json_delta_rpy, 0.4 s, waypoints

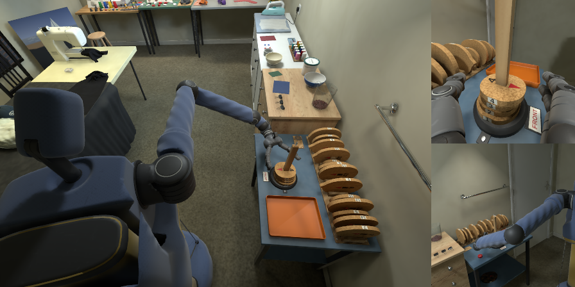R 277 -793 108, -98 -10 -17, -10 99 -2, 152, tips 0 -89 177, 15 90 177, -15 89 178. Base. Camera -281 -339 1060, 63 -9 -77, -20 -98 -5

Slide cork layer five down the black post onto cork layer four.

{"arm": {"position": {"x": 32.6, "y": -60.7, "z": 55.7}, "rotation": {"roll": -3.3, "pitch": -12.4, "yaw": -0.8}, "thumb": {"thumb_x": 0.0, "thumb_y": -6.8, "thumb_z": -2.9}, "index": {"index_x": 0.0, "index_y": 4.5, "index_z": -1.9}, "middle": {"middle_x": 0.0, "middle_y": 5.8, "middle_z": -2.5}}, "base": {"forward": 0.0, "left": -0.1, "turn_left": -0.1}}
